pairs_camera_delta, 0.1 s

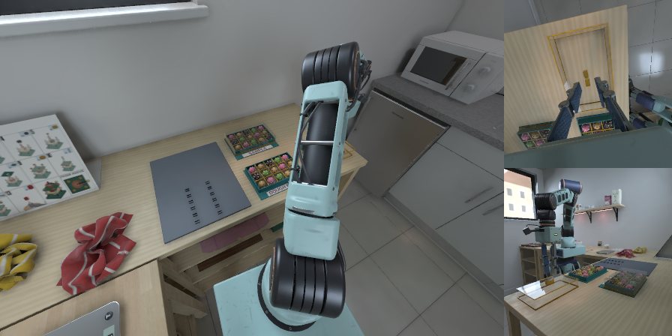R 344 -134 813, 2 66 75, 51 64 -58, 34. Base. Camera 627, 0 -66 -75

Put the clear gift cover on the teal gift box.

position x=+5 y=+3 z=+9 rotation rx=+0.5 ry=+3.0 rz=+3.4
